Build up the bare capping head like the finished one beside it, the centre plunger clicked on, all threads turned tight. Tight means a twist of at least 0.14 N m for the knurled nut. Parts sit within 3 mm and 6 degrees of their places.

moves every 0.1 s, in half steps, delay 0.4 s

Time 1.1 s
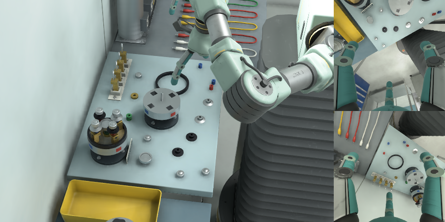C544 R526744628500600500487500401142t500418647i571541647m429541647e553703690 L528732529500600500513500599142t500582647i571459647m429459647e549693465

R502498501 L504498501
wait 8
Rt500501500i499500500m501500500 L503496499
Rt500509500i492496500m508496500 L504496480500494500500
Rt500512500i490494500m510494500 L506496456500486500500
Rt500511500i491494500m509494500 L512498420500472500500
Rt500508499i491495499m509495499 L518498390500462500500
Rt500506500i491495500m509495500 L523498370500456500500
Rt500505500i491495500m509495500 L523498364500454500500
Rt500506500i490494500m510494500 L521496374500458500500
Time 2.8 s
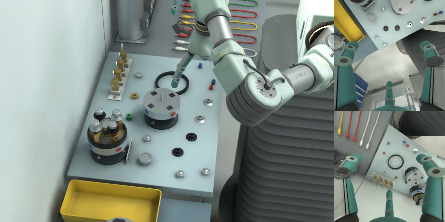C544 R526744629500600500487500401128t500428647i562536647m438536647e553703690 L528732525500600500509500600142t500582647i571459647m429459647e551693464

Rt500507500i490494500m510494500 L519496388498462499500
Rt500508500i490494500m510494500 L514496414497470501500
Rt500508500i490494499m510494499 L510498438497478501500
R503498503t500508500i490494495m510494495 L508498465
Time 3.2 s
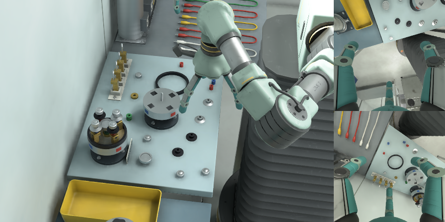C544 R526744628500600500487500401107t500436647i552530647m448530647e553703690 L531732505500600501485499599142t500582647i571459647m429459647e565697452

Rt500508500i490494491m510494491 L506498483498494499500
Rt500508500i489494487m511494487
Rt500511494i490494490m510494490
Rt500512491i492495494m508495494
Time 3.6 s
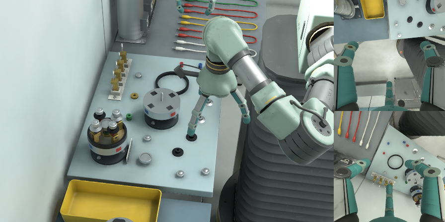C544 R526744628500600500487500401082t500445647i540523646m460523646e553703690 L533732491500600500469500595142t500582647i571459647m429459647e577701445

Rt500512489i497498498m503498498
Rt500513491i497498500m503498500
Ri498499500m502499500 L503496503
R506496502t500507498i496498498m504498498 L505494504
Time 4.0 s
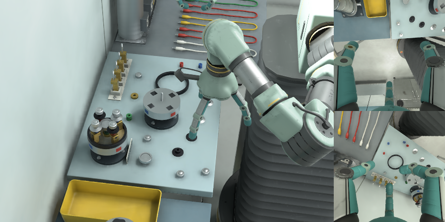C544 R526744628500600500487500401053t500457644i526515633m474515633e553703691 L533732489500600500468500595142t500582647i571459647m429459647e578702444

Rt500493504i499500500m501500500
Rt500498499 L505494504
Rt500500498
Rt500504497
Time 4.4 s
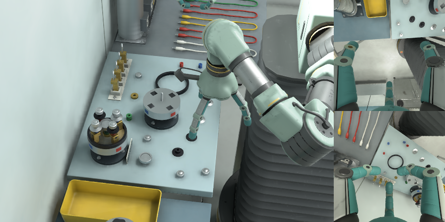C544 R526744628500600500487500401038t500472633i523513633m477513633e553703690 L533732489500600500468500595142t500582647i571459647m429459647e578702444

hold
Rt500503500
B500502501
B501511504
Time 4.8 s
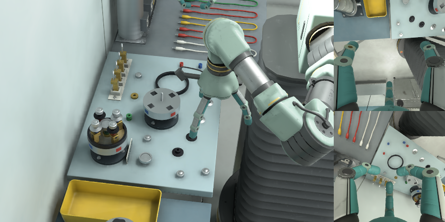C544 R526744628500600500487500401038t500470633i522513632m478513632e553703691 L533731489500600500468500595142t500582647i571459647m429459647e578701444

B503524508
B504538513
R499496485 B505548517
B505555520
B505556520
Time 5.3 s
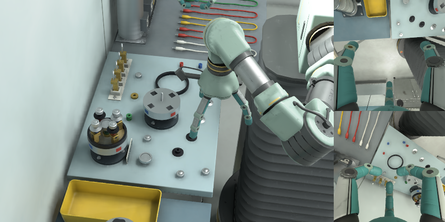C544 R526744628500600500487500401036t500474633i522513633m478513633e553703689 L533731489500600499467501595142t500582647i571459647m429459647e578701443

B504552518
B504543515
B503531511
B502516506
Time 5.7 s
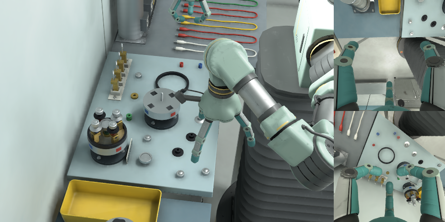C544 R520744605500600500492500400036t500474633i522513633m478513633e544703668 L533732467501600500463500593142t500582647i571459647m429459647e581702423

hold
hold
hold
hold
